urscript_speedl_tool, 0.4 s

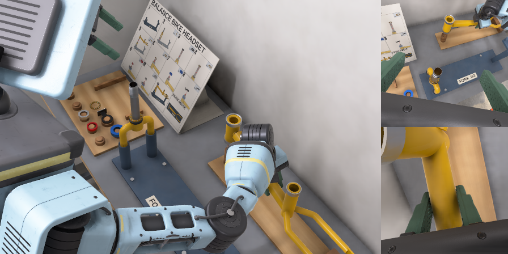R 258 1164 870, 31 95 -6, -86 25 -45, 34. L -173 792 1049, 70 71 2, 2 0 -100, 110. Base. Camera 1276, 2 73 69, 100 -2 0

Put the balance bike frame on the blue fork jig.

speedl(in_tool([0.067, 0.011, -0.217, 0.00, 0.00, 0.00]), a=5) # right
rq_move(200) # right
speedl(in_tool([0.000, 0.000, 0.000, 0.00, 0.00, 0.00]), a=5) # left
rq_move(0) # left
set_base([0.000, 0.000, 0.000])
